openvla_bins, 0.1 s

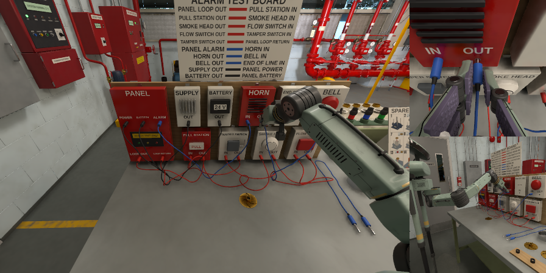R 242 -58 674, -1 11 99, 100 0 1, 13. Base. Camera 568, 0 -85 -53

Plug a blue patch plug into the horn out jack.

128 127 130 128 128 128 0 128 128 128
